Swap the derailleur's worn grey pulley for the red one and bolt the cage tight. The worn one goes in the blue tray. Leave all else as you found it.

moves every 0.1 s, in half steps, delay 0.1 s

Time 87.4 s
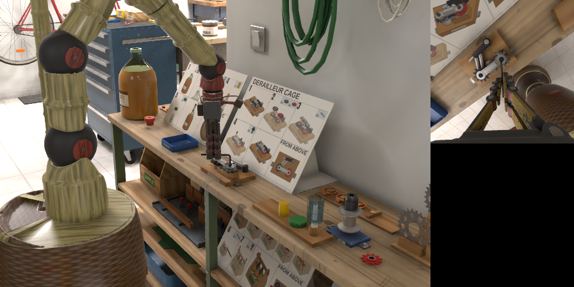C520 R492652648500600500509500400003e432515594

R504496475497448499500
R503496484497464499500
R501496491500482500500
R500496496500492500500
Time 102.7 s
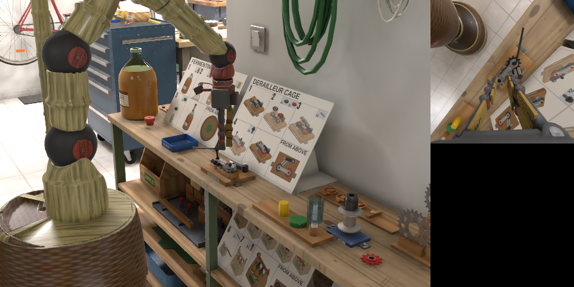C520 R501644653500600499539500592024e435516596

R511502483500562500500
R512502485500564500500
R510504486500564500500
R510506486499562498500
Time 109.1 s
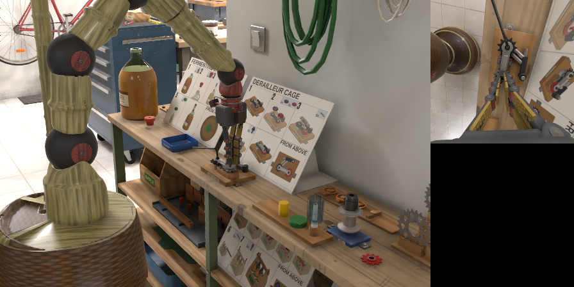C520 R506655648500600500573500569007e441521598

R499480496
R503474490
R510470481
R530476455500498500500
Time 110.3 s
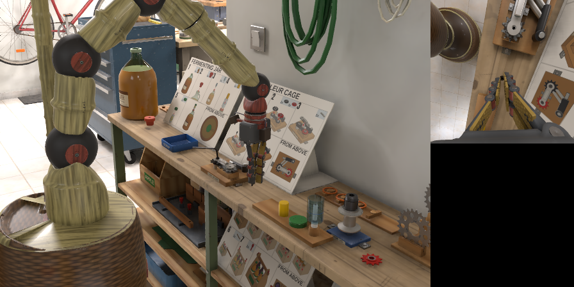C520 R523665625499600499565501576007e452525592

hold
R497496499
hold
hold
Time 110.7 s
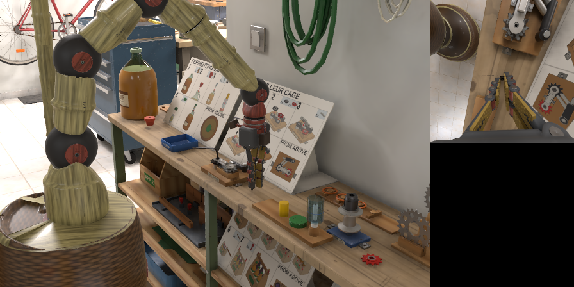C520 R522666625500600500565500576007e452525592

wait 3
R499500498
R499502498
R499504498
R497502499
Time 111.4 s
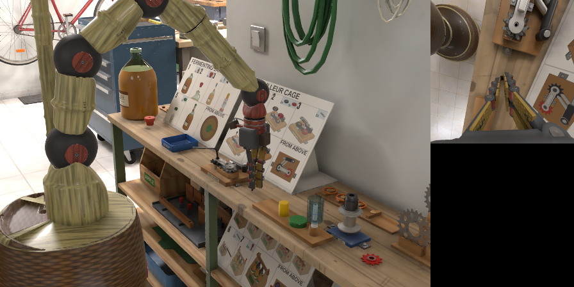C520 R523666625500600500565500576007e453526592

hold
R497500497
hold
hold
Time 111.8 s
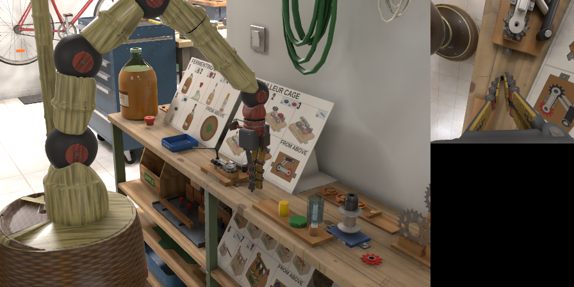C520 R522667625500600500565500576007e453526592

R499498498
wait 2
R499498498
hold
R499500498
hold
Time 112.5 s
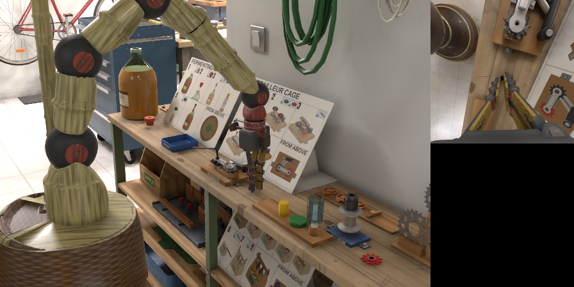C520 R523668625500600500565500576007e453526593

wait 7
R497496499
R497496499500500500510
R497496499500500500505
hold
hold
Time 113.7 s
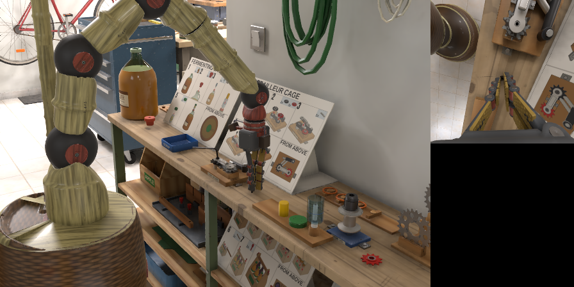C520 R522668625500600499565501576007e453526593

hold
hold
R499496498500500500503
R499494498
R499492498
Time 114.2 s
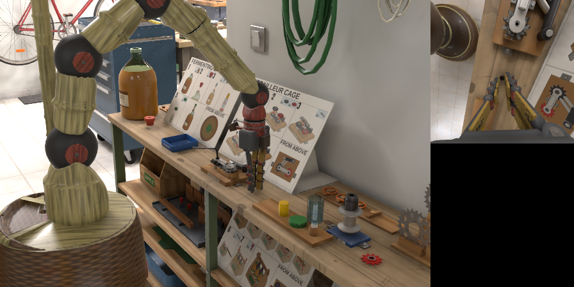C520 R522668625500600499565501576013e453526593

hold
hold
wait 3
R499492498502500499506
R499484498502498499500
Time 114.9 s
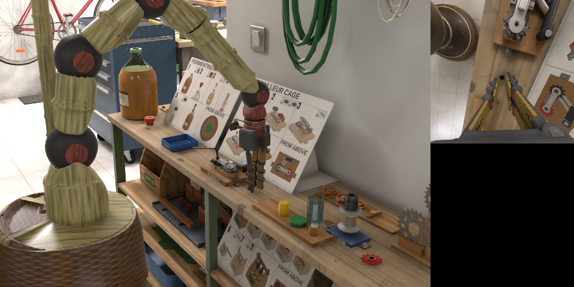C520 R522667625500600499565501576016e453526592

R499474496500494500500
R497468497500486500500
R497460499500470500500
R499456498500454500500
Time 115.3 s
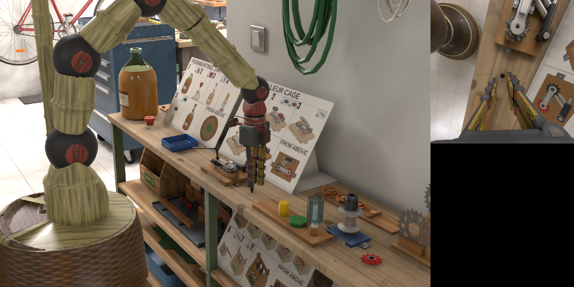C520 R522663625500600500559500580022e450524591

R500450500500442500500
R498450501500438500500
R495450504500438500500
R491454505500438500500
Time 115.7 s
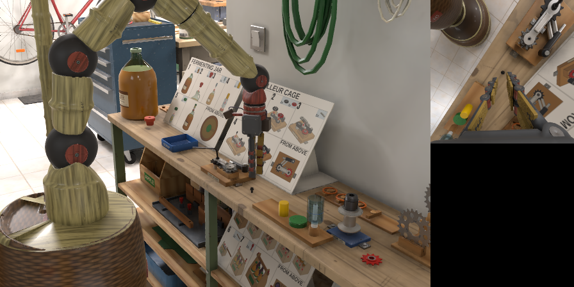C520 R522653625500600500524500597022e446520589

R492456512500438500500
R487458516500438500500
R484466521498438501500
R479472525499438503500
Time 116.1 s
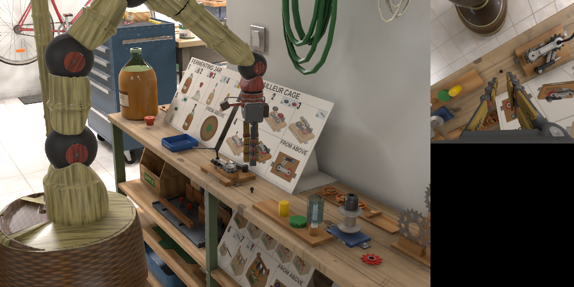C520 R520645628501600500480500598022e441518588

R479478529501438502500
R477482530500438500500
R475488531500438500500
R475492531500438500500
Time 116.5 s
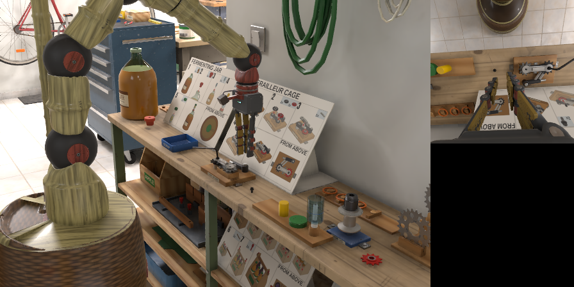C520 R516642634500600500441500581022e438517590

R476496532501438502500
R476498532501438502500
R476498532501438502500
R476496532500438500500
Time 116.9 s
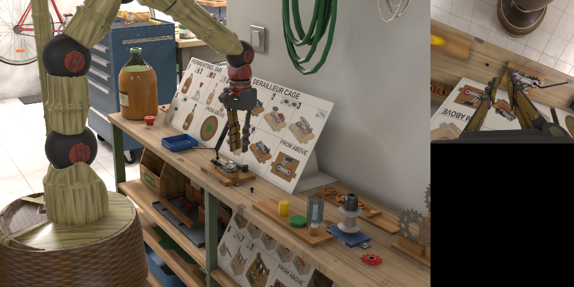C520 R511642641500600500412500548022e437517592

R476496532500438500500
R475498531500438500500
R475502531501438502500
R477504530501438502500
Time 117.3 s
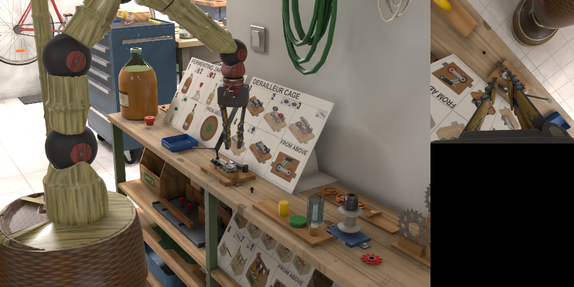C520 R507642648500600499400500507022e436517594

R478506532500438500500
R479510529502438499500
R479520525502442499500
R484530514501450502500
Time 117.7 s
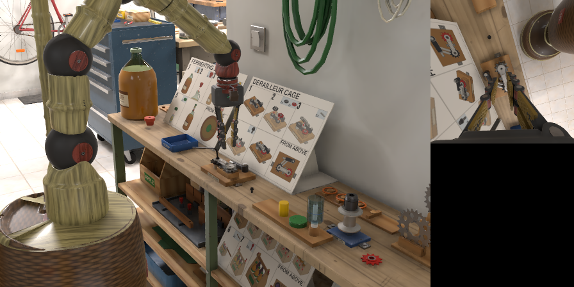C520 R502644654500600500407500464022e436518597

R492538507501468502500
R498538501
R499524498
hold
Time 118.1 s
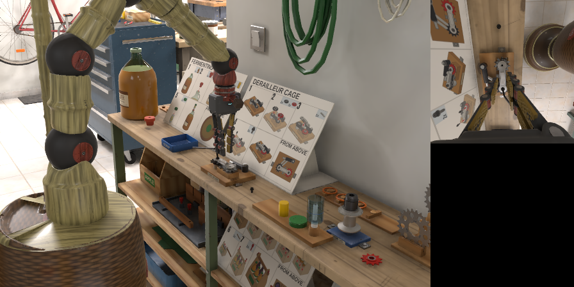C520 R501652656499600500415499447022e439520600

R497496499
hold
hold
hold
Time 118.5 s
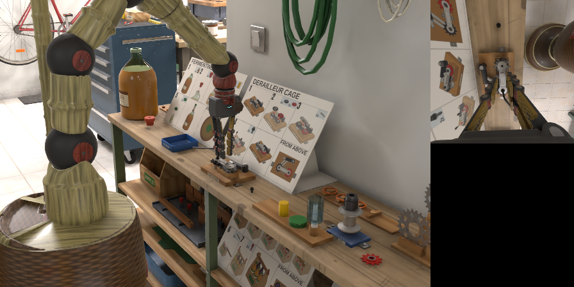C520 R501652656499600500415499447022e438520600

hold
R496506500
R494516502499500498500
R493520503499502498500
R497518503
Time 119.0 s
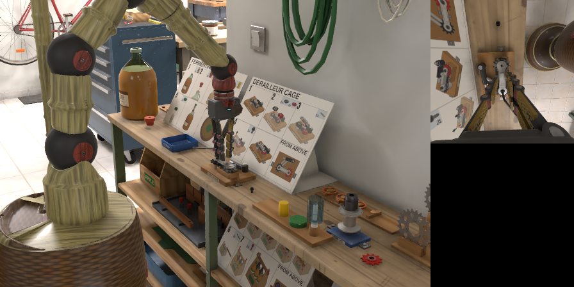C520 R500655657500600499415500448022e439521601

R497514499
R499512498
R499506498
hold
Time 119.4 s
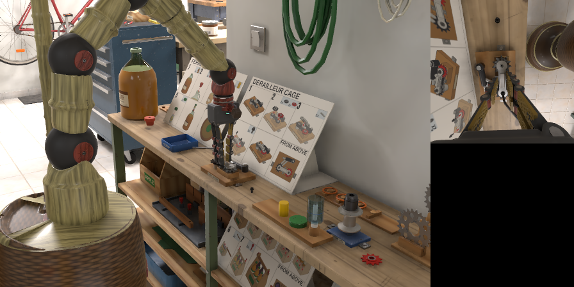C520 R500658657500600499414500448022e440522603

hold
R497496497502500499478
hold
hold
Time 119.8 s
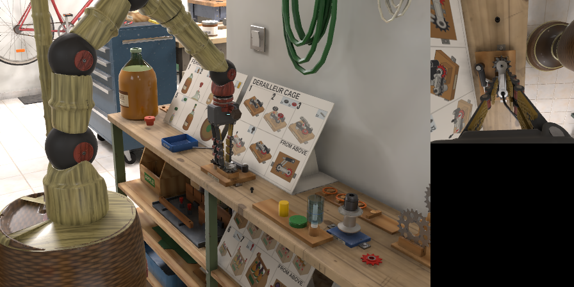C520 R500658657500600500414500448022e440522602

R499496498
hold
hold
hold
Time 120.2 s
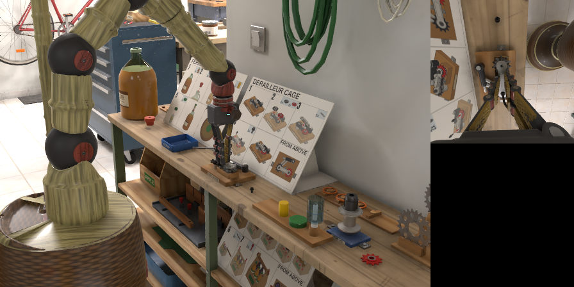C520 R500658657500600500414500448012e440522602

hold
hold
hold
hold
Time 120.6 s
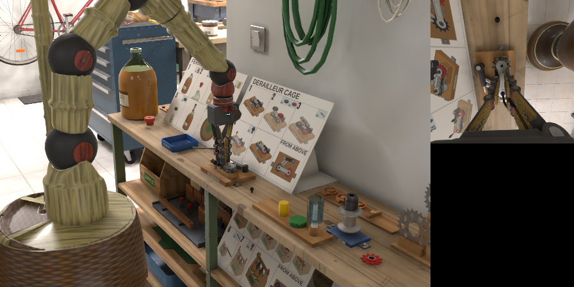C520 R500658657500600500414500448011e440522602

hold
R499496498497500497500
R497494499494500496500
R498494501492500496500
R498494501494500496500
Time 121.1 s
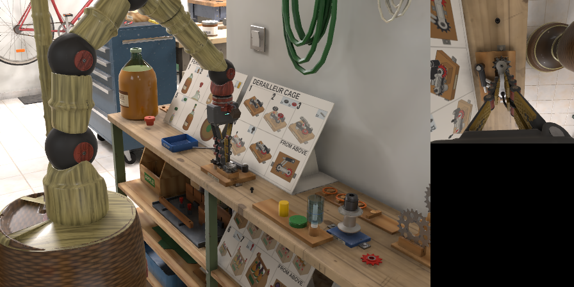C520 R500658657502600497415500448011e440522603

R497494499497506497500
R494496496499514498500
R492496495500524500500
R490496495500530500500
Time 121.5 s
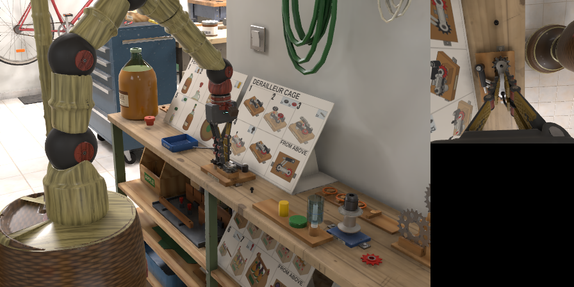C520 R500658657503600496412501453011e439522603

R489496493500534500500
R487496494500538500500
R487496494498540501500
R486496497498540501500
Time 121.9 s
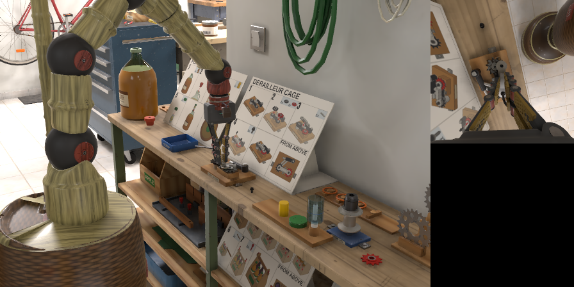C520 R498658656502600495403501476011e438522603

R486496497500538500500
R487496499500538500500
R487496499502538499500
R487498499506538500500
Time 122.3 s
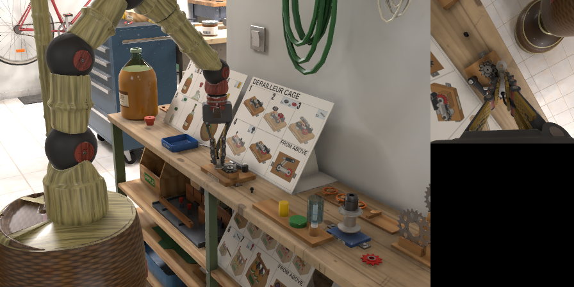C520 R495658656500600495400500502011e437521603

R487500499510536498500
R489500498512534498500
R491500499510526498500
R493498498506518500511
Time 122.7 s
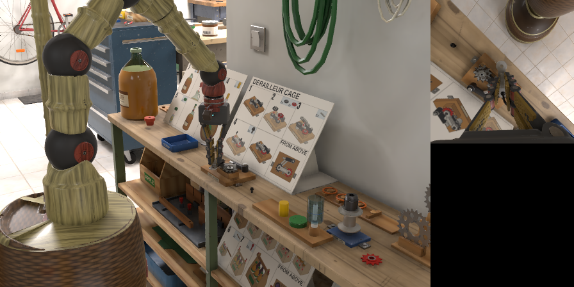C520 R493659656501600501404501527011e435520600

hold
hold
hold
hold
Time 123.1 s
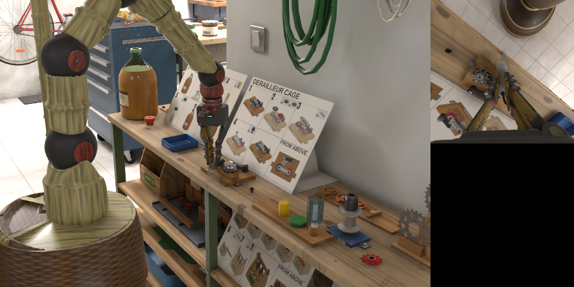C520 R492659656501600503405500532011e435520599

hold
hold
hold
hold
R497496499
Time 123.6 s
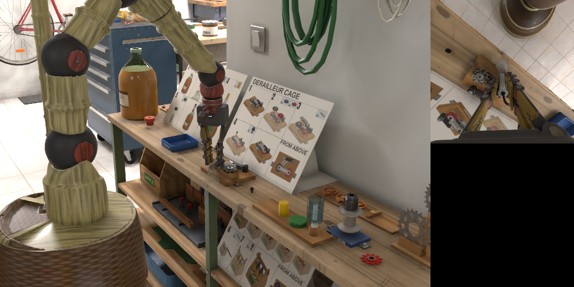C520 R492659656501600503405500532022e435520599

R497494499
hold
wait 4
R499484498500498500503
R502472495499492498517
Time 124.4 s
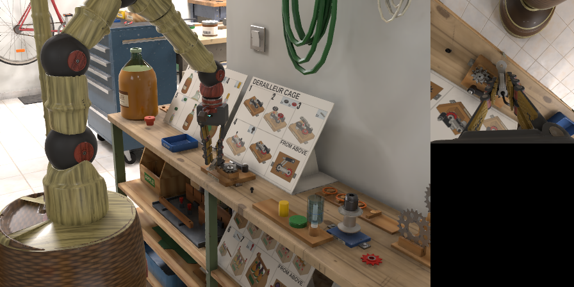C520 R492658656501600503405500532022e434520599

R512468491499474498500
R522476483500456500534
R531486480498444501500
R537492478497440499500
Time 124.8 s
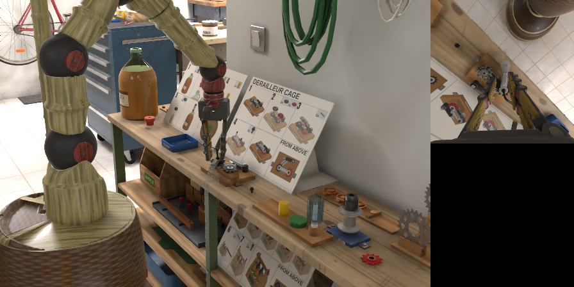C520 R495654654501600503401500511038e435519597

R537498478497440499500
R535502479497440499500
R529510481497444499500
R524516485497450499500
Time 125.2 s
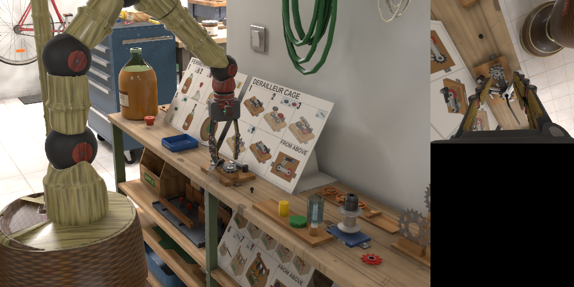C520 R503654650500600502405501469056e439520597

R513520489498464501500
R504520494498478501500
R499518498
R497518499501498497460
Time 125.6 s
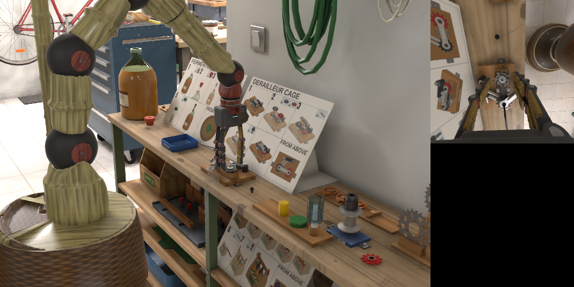C520 R506658649499600500414500449056e442522599

R497512499501500497460
R497504499500500500460
R497498499500500500500
hold
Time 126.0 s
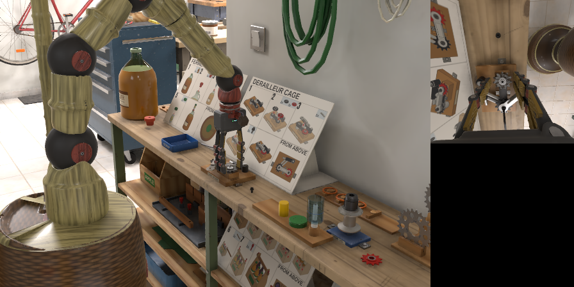C520 R505661649500600500414500449056e443523600

R499496496500500500460
R499496496500500500460
R499496498500500500490
R499498498500500500490
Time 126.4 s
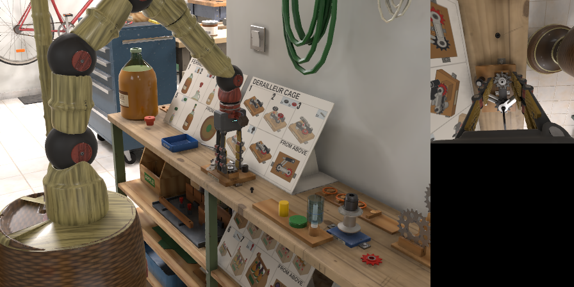C520 R505661649500600500414500449046e443523600

R499498498500500500490
hold
hold
hold
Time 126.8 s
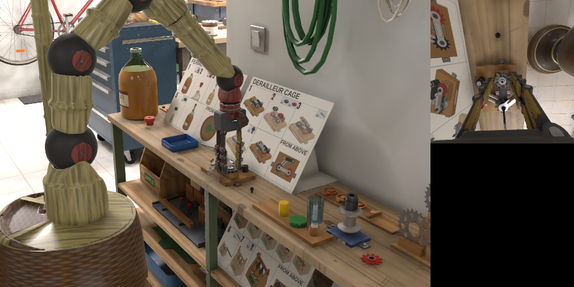C520 R505661649500600500414500449045e443523600

hold
R499494496
R499492498
R499488498
R499484498
R499478496
R499476496
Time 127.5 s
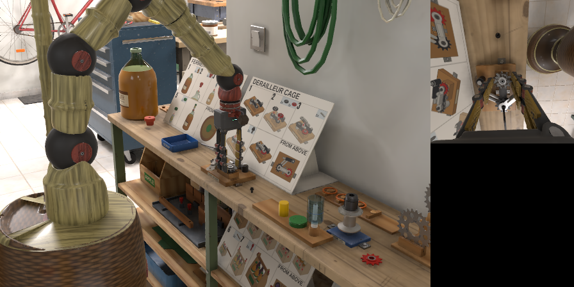C520 R505659649500600500414500449045e442522599

R499468498
R496458501503502497500
R485438512507504491500
R470426524513504484500
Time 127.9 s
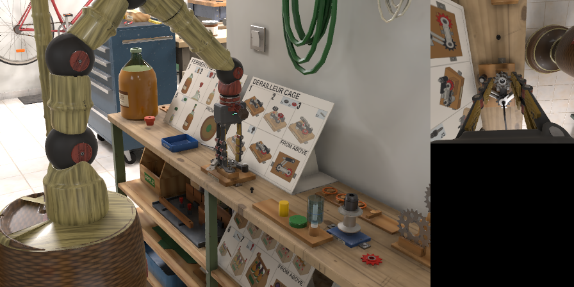C520 R505653649502600502414502449045e437519595

R453432545523500476500
R436452562532494471500
R425476573536490470500
R422488576537488473500
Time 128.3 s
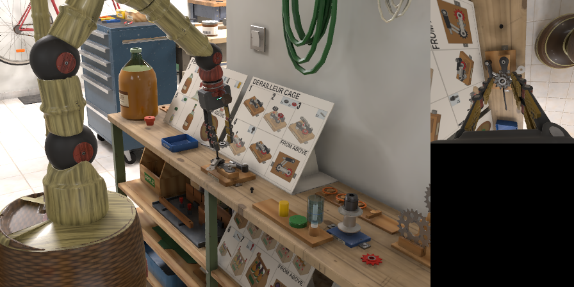C520 R495642659519597518417525451045e420513586

R420496577532488482500
R420496579524488491500
R424498582515488501500
R428498587512490504500
